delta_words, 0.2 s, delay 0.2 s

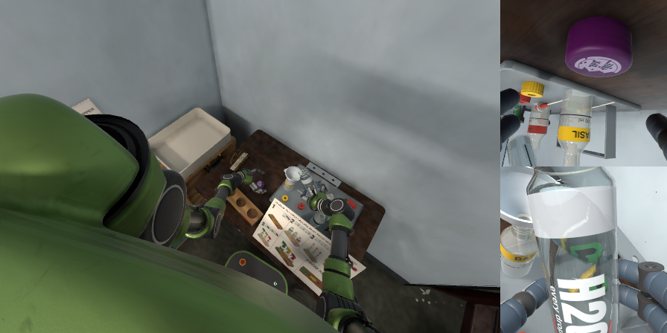R 310 855 390, 9 56 82, 85 -48 23, 49, tips 0 -34 145, 12 32 146, -12 32 146. L 73 975 484, 82 57 0, 0 0 100, 104, tips 0 61 146, 12 -60 147, -12 -60 147. Base. Camera 1043, 0 86 52, 100 0 0

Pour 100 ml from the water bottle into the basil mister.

R right 1 tipaway 0 close 15t500528492i500478494m500477494 L right 1 near 1 close 1t500500500i500499500m500500500 B500500500
